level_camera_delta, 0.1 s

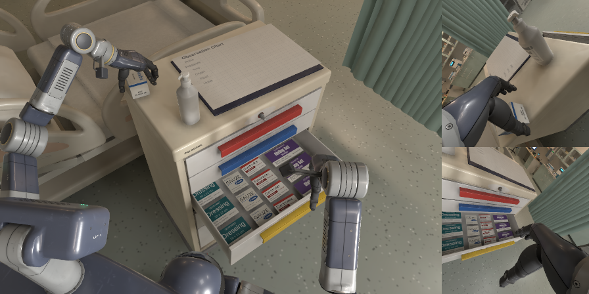R 225 711 434, 0 100 0, 19 0 98, 96, tips 15 -12 123, 21 106 124, 4 106 125, -13 107 122, -28 104 102. L -270 673 786, -4 99 14, -92 1 -38, 88, tips 15 6 124, 20 -95 127, 4 -99 125, -12 -100 122, -28 -99 105. Camera 1165, -1 78 62, 100 2 0

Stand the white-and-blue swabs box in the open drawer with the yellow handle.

R500501500500500500500 L499504504500500500501t499500500i500496498m500500500r500500500
